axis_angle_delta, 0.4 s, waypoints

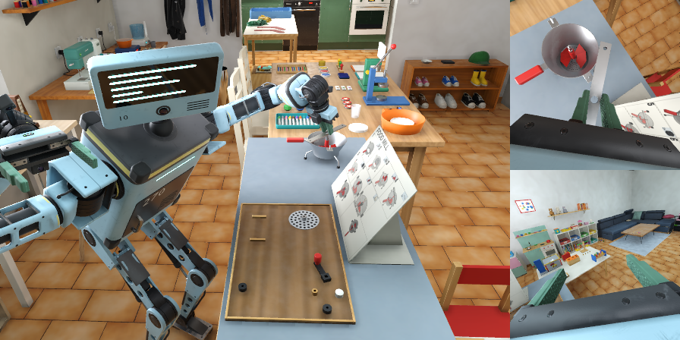R 340 -418 492, 98 -13 -17, -11 -99 9, 110. L 447 549 210, 11 42 -90, 96 -26 -1, 21. Base. Camera 941 -700 823, -48 71 -51, 84 54 -3

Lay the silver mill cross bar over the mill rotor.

right position: 0.0 0.0 0.0; rotation: 0.22 0.65 -0.73 0.1
left position: -3.5 6.7 -1.0; rotation: 0.03 -0.02 1.00 20.1; gripper: 1.1
base: 0.0 0.0 0.0
